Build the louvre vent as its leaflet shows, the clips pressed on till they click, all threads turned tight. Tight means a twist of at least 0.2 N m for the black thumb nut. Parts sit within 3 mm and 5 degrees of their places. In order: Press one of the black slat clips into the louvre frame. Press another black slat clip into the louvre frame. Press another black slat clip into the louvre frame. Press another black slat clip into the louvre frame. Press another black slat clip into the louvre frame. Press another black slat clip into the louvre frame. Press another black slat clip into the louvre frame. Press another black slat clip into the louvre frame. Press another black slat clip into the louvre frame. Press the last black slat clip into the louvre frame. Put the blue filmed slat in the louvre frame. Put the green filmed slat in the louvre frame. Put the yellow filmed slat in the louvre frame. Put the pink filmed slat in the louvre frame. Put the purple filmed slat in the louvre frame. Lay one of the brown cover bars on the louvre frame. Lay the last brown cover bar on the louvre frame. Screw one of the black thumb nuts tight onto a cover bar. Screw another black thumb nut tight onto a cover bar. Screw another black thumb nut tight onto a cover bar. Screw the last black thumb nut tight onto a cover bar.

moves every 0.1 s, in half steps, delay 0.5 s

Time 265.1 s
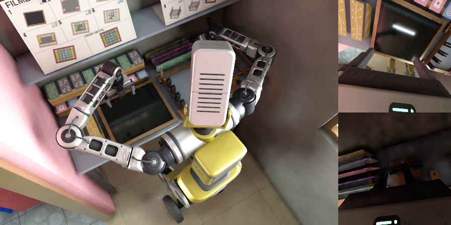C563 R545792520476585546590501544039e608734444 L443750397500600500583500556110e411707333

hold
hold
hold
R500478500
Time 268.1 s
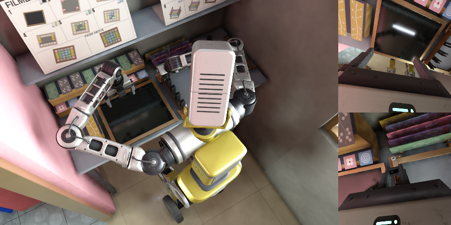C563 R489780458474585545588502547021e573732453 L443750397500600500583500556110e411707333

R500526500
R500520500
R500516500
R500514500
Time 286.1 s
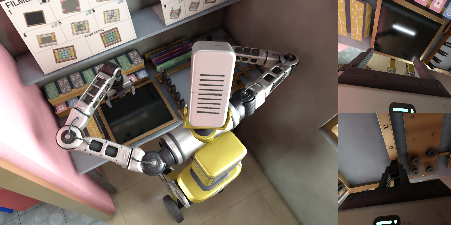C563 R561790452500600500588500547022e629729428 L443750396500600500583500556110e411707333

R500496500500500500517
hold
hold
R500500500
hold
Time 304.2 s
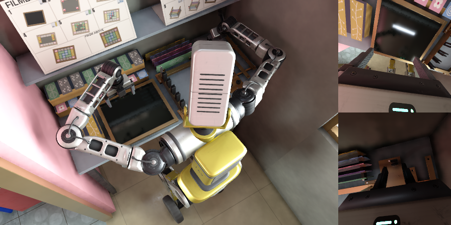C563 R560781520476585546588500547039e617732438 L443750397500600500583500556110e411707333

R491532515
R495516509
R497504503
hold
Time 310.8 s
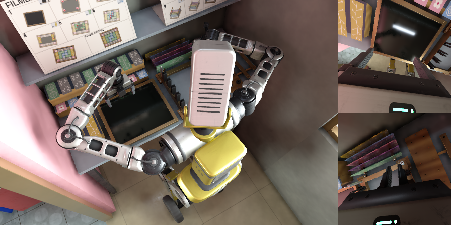C563 R533774490478588542596514523017e615732440 L443750397500600500583500556110e411706333

R408518525476574510500e366506502
R415510524479570507500
R433502521483556505500
R452500515489540505500
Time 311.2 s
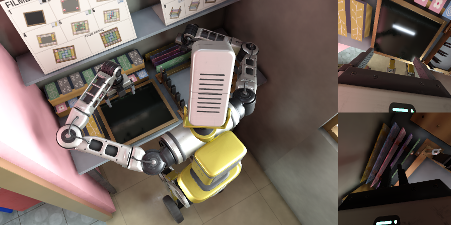C563 R512782496485594529590525466017e590737450 L443750397500600500583500556110e411707333

R475500509495522502500
R491500504
hold
hold
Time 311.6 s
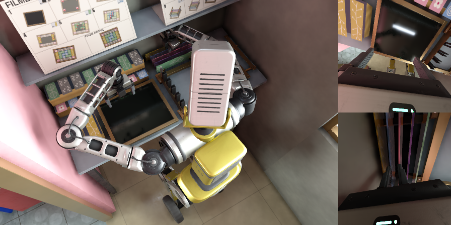C563 R495786500490598519562521425017e561738451 L443750397500600500583500556110e411707333

hold
R511510506
R525520513499502498500
R534528518
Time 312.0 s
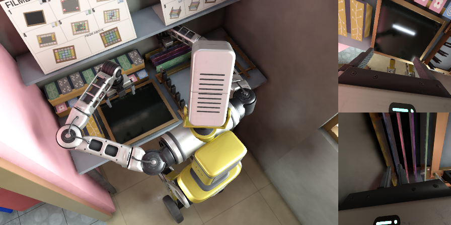C563 R489786502492599515546517413017e548735448 L443750397500600500583500556110e411707333

R535530520
R530528518
R523522514
R512512508
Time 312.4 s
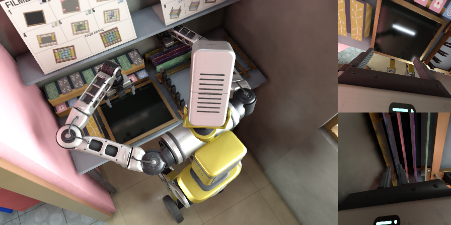C563 R489786503492598515547517413017e549736448 L443750397500600500583500556110e411707333

hold
hold
R499498498500498500497
hold
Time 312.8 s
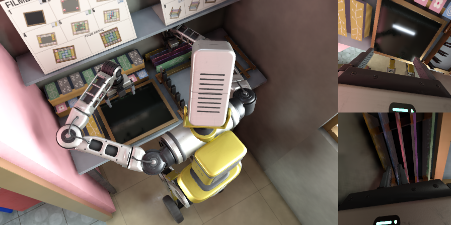C563 R497793507493599515546516413017e553738449 L443750397500600500583500556110e411707333

R500500500500500500500
R501500502500500500497
hold
R500500500500500500497
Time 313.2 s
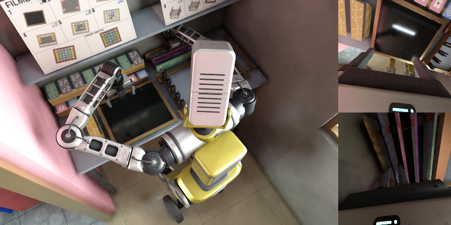C563 R498794507493599515546516413017e554739449 L443750397500600500583500556110e411707333

hold
R500500500500500500497
hold
R497500503
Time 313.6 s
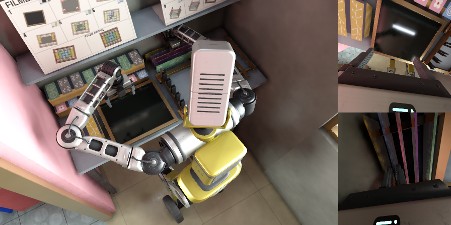C563 R498794507492599515547516413011e554739449 L443750397500600500583500556110e411707333

hold
hold
R496494506503500501507
R496488506
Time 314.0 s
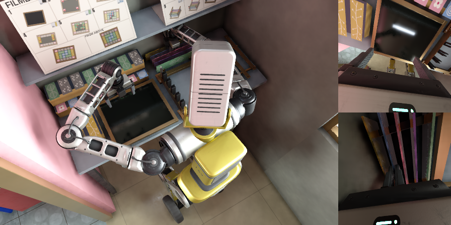C563 R498794507493599514547516413005e554739449 L443750396500600500583500556110e411707333

R497482503
R498480501503500503507
R500480500
R503480497
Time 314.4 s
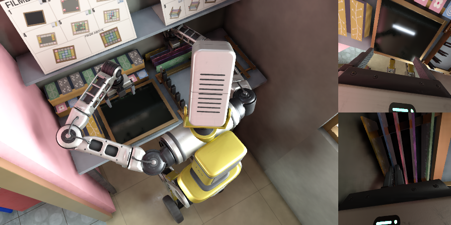C563 R499794507493599513547515413004e554739449 L443750396500600500583500556110e411707333

R502476495
R502476495
R503484497
hold
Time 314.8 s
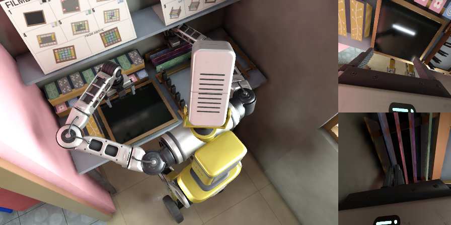C563 R498792507493599514547515413005e554738449 L443750397500600500583500556110e411707333

hold
hold
R499494498508500503490
R501490497514500507500
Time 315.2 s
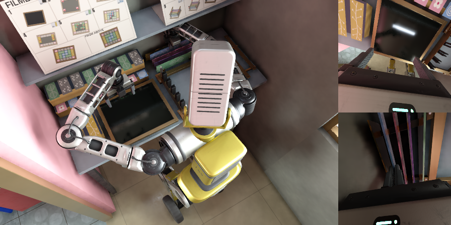C563 R499787505492599515547516413004e557737450 L443750397500600500583500556110e411707333

R506488493523500512500
R507484490529500516500
R506480489531500517500
R505478487532500519500
R507474482532500519500
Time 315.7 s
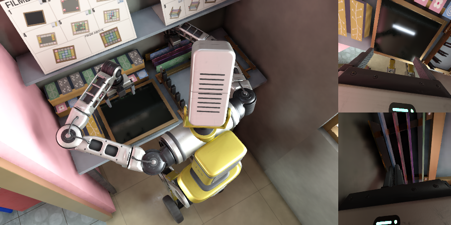C563 R499786505492598517546519413004e559737451 L443750397500600500583500556110e411707333

R516466471529498516500
R527454447512498508500
R538444427492500497500
R543438418480500489500
